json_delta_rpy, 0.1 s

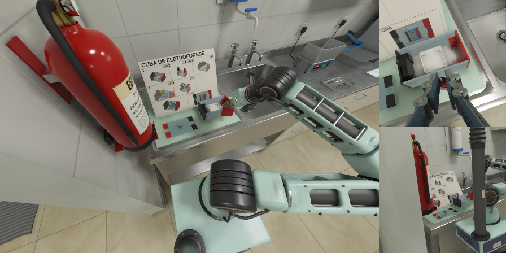R 381 -179 148, 59 -2 -81, 2 -100 4, 13. Base. Camera -9 118 583, 57 -14 -81, -24 -97 0

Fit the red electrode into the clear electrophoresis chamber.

{"arm": {"position": {"x": -0.5, "y": 1.4, "z": 6.2}, "rotation": {"roll": -0.3, "pitch": 0.0, "yaw": -4.2}, "grip": 0.00}}
